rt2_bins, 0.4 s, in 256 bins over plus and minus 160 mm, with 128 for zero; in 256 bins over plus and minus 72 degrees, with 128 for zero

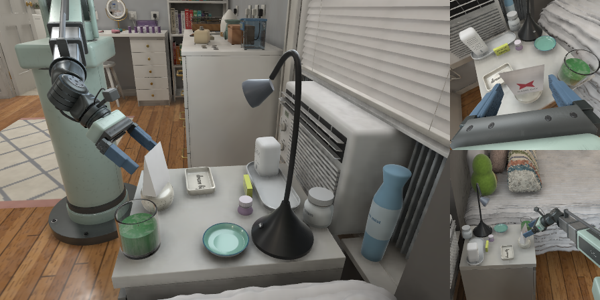R 387 -691 127, 72 -26 -64, -34 -94 0, 94. Camera 507 -1320 444, 11 89 -44, 99 -11 1

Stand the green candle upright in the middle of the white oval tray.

0 101 117 133 127 126 124 0
